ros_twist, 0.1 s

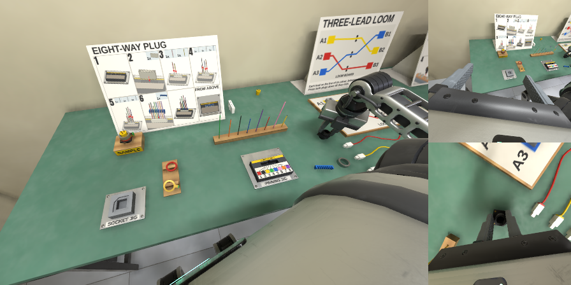R 259 -590 34, 13 -23 -96, -87 -49 0, 26. L 207 334 387, 72 -47 -51, -58 -81 -8, 110. Base. Head -29 50. Camera 107 -37 448, 56 -31 -77, -48 -88 0

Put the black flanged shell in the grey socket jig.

right_twist: {linear: {x: 0.000, y: 0.000, z: 0.000}, angular: {x: 0.00, y: 0.00, z: 0.00}}
right_gripper: {position: 0.000}
left_twist: {linear: {x: 0.000, y: 0.000, z: 0.000}, angular: {x: 0.00, y: 0.00, z: 0.00}}
left_gripper: {position: 0.110}
cmd_vel: {linear: {x: 0.000, y: 0.000}, angular: {z: 0.00}}
head: {pan: 0.00, tilt: 0.00}
